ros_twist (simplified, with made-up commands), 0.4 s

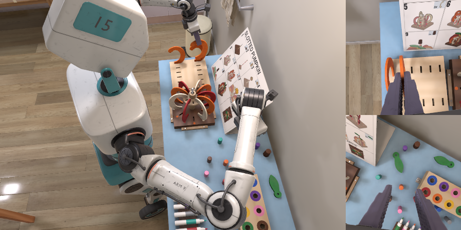R 443 -280 304, 14 0 -99, 0 -100 0, 47. L 552 293 218, 25 -6 -97, -25 -97 0, 5. Base. Camera 83 -537 1138, 16 47 -87, 91 -41 -6

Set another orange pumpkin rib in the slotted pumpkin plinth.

right_twist: {linear: {x: 0.000, y: 0.000, z: 0.000}, angular: {x: 0.00, y: 0.00, z: 0.00}}
right_gripper: {position: 0.047}
left_twist: {linear: {x: -0.093, y: -0.127, z: 0.091}, angular: {x: -0.03, y: 0.01, z: 1.08}}
left_gripper: {position: 0.000}
cmd_vel: {linear: {x: 0.000, y: 0.000}, angular: {z: 0.000}}
